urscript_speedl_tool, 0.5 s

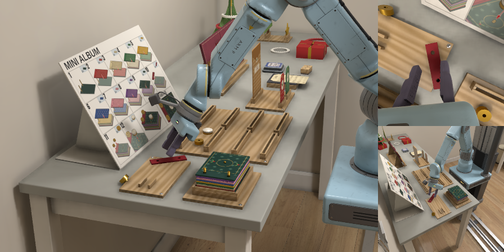R -68 647 1463, -55 82 -15, -26 0 96, 35. Camera 683, -1 38 93, 100 2 0

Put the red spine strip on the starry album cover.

speedl(in_tool([-0.017, -0.002, 0.035, 0.00, 0.00, 0.00]), a=5)
rq_move(131)
